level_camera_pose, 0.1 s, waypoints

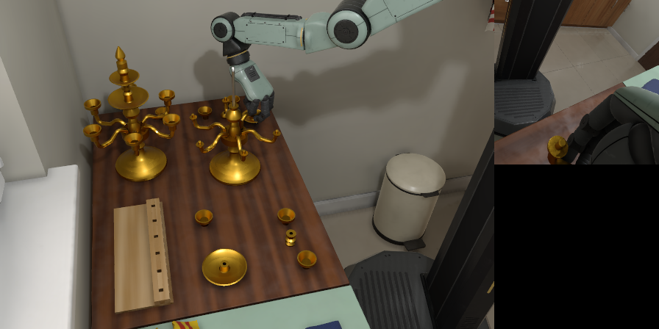R 31 840 1139, -5 99 11, 64 12 -76, 6, tips 19 44 148, 31 68 150, 8 69 150, -13 52 67. Base. Camera 1009, 0 68 74, 100 0 0
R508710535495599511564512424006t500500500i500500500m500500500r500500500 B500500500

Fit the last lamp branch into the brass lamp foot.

R508710535495599511564511424000t503524491i498488495m499489494
